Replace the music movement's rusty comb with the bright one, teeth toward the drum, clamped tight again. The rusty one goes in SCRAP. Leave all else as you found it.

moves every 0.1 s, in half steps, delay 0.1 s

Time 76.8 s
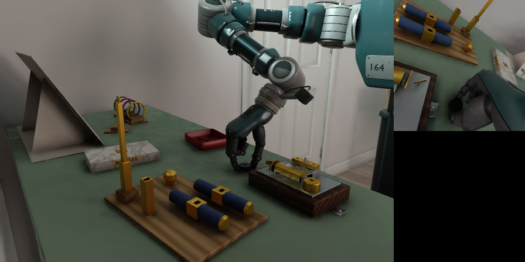C518 R527576416500600500403500474013t515526624i515565626m506543575r490540566l479539560e515491487

R504458499t502518494m500500497r500500497
R507434497500494502500t502520494i502483494m500500497r500500497l501501497
R514420490500484500500m500500497
R528422476500462500500t501518495i502482494m500500497r500500497l500500498
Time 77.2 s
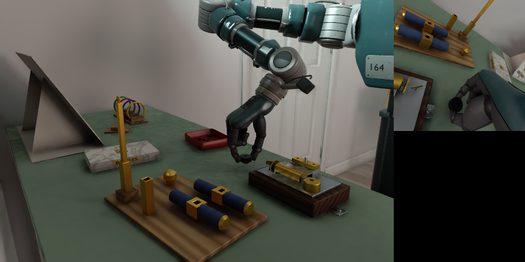C518 R527569415500600500404500473011t515528624i516564625m506544571r490540563l479539557e516487489

R543434462500440500500m500500497r500500497l500500498
R550460454500424500500e513472518
R555482448500416500500t502518495m500500497r500501497l500501498
R557498447500412500500
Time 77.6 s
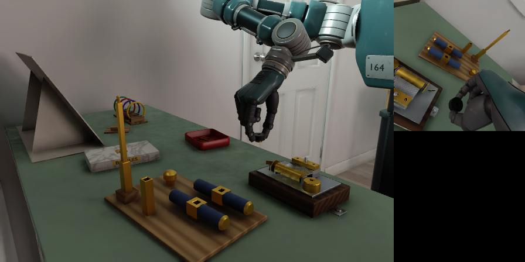C518 R534556409500600500420500440011t515528624i516564625m506544567r490540559l479540554e518479493

R558500445500410500500m500500497r500501498l500501498
R557500447500410500500e502480476
R557502449498416500500e502470462
R545508459498434500500m500501498r500501499l500501499e501478460
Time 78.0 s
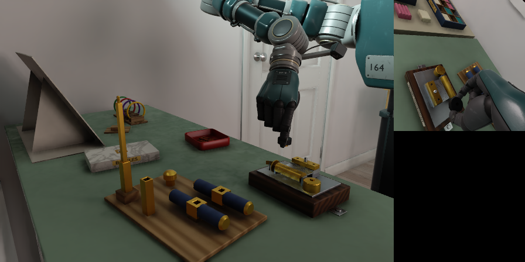C518 R545556398500600501470501405011t515528624i516564625m507544564r490541557l478541552e518476490

R531514471498454500500
R517512485500476498500
Rr499501499
R502500500500500500500
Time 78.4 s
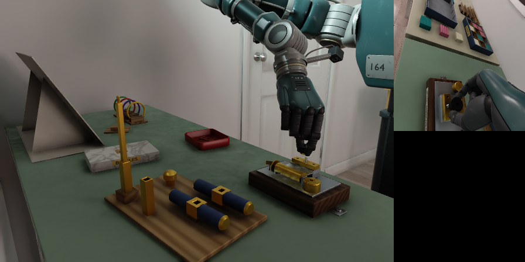C518 R552558392500600500505500400012t515528624i516564625m506545562r490542556l478542551e518472483

hold
hold
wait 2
R504500499
hold
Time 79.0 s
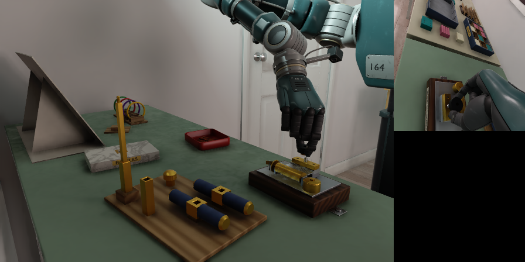C518 R552558392500600500505500400012t515528624i516564625m507545562r490542556l478542551e518472483

hold
R504500501
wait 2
R506504499
R508508499
R508510499
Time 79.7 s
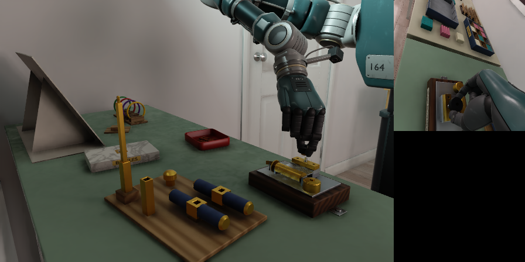C518 R552558392500600500505500400012t515528624i516564625m506545562r490542556l478542551e518473483

R504510499
R504512501
R502512500
hold
